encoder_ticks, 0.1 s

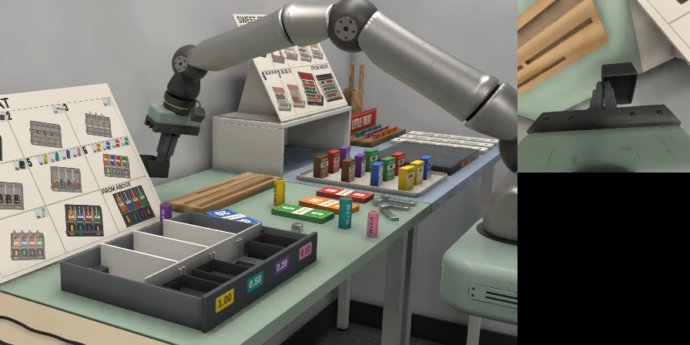R joints -12 54 -10 57 11 52 24, 781 90 93, 30 5 -95, 36 92 16, 2. Torso joints 448. Base. Camera -153 1290 415, 49 -84 -22, -86 -50 2
1917,2658,1931,2697,2175,2643,2319,2,448,0,0,2048

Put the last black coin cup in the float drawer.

1892,2568,1930,2816,2159,2621,2302,0,448,0,0,2048
